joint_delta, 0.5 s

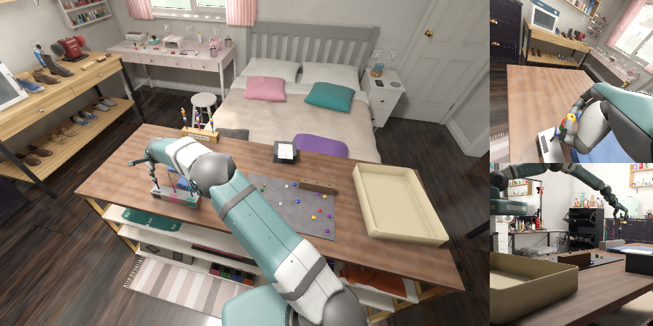R joints -36 63 56 21 25, 659 474 999, -7 25 -97, 96 28 1, 4, tips 18 32 107, 18 59 108, 6 44 65. Torso joints 722. Base. Head -8 47. Camera -7 162 1677, 69 -10 -72, -14 -99 0

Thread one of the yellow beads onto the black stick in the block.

R499510497493500496t499502499i501496498m500500500 B500500500
